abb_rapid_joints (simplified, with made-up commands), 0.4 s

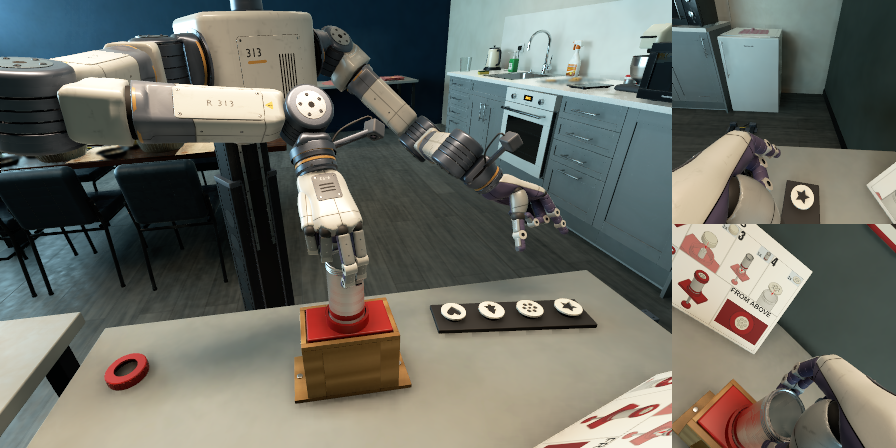R joints 85 44 -97 114 45 -86 99, 552 -184 224, 0 1 -100, 91 -41 0, 48, tips 15 15 124, 23 78 125, 6 78 125, -10 43 56, -22 42 51. L joints 43 22 -50 87 -5 -90 127, 685 191 169, 58 -16 -80, -26 -97 0, 72, tips 15 12 123, 15 -106 124, 6 -43 74, -10 -40 66, -21 -39 60. Torso joints 742. Base. Camera 874 -459 509, -69 56 -46, 66 75 -6
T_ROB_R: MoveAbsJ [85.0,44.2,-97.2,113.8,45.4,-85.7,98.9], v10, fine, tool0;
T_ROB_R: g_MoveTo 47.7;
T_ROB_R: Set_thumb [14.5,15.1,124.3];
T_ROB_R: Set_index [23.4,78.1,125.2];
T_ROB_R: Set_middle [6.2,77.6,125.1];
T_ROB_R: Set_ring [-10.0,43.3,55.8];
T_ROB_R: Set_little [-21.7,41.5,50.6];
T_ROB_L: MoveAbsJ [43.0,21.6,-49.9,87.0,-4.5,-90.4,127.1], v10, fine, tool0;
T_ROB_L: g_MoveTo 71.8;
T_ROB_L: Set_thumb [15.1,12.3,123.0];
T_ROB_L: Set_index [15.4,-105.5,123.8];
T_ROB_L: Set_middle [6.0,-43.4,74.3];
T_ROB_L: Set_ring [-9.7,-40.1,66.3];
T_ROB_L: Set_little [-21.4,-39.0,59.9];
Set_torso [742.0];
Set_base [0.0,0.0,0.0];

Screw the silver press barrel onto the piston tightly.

T_ROB_R: MoveAbsJ [84.8,41.0,-97.0,111.7,46.9,-92.0,106.7], v40, fine, tool0;
T_ROB_R: g_MoveTo 59.5;
T_ROB_R: Set_thumb [15.6,8.5,124.3];
T_ROB_R: Set_index [23.6,84.0,125.3];
T_ROB_R: Set_middle [6.1,84.4,125.2];
T_ROB_R: Set_ring [-10.1,42.4,57.7];
T_ROB_R: Set_little [-21.0,41.6,51.3];
T_ROB_L: MoveAbsJ [42.9,21.7,-49.8,87.1,-4.5,-90.5,127.1], v10, fine, tool0;
T_ROB_L: g_MoveTo 71.4;
T_ROB_L: Set_thumb [15.0,12.0,123.1];
T_ROB_L: Set_index [15.6,-105.6,124.2];
T_ROB_L: Set_middle [6.0,-43.4,74.2];
T_ROB_L: Set_ring [-9.8,-40.3,66.5];
T_ROB_L: Set_little [-20.6,-38.9,59.8];
